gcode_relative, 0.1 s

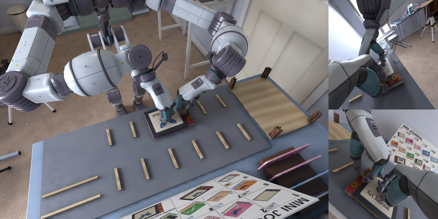R 729 60 848, 0 0 -100, 100 10 0, 0, tips 21 48 152, 33 69 154, 8 68 153. L 740 157 851, 0 -11 -99, 0 99 -11, 5, tips 24 -46 152, 33 -71 154, 8 -71 154. Base. Camera 1129 -99 1449, -56 23 -80, 41 91 -3

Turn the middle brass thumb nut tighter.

T2 G91 G1 X0.1 Y0.0 Z0.7 A-0.1 B-0.1 C-4.2 S0.0
T2 M100 (thumb) 0.0 2.8 0.9
T2 M100 (index) 0.8 -1.7 0.7
T2 M100 (middle) -0.7 -2.2 0.5
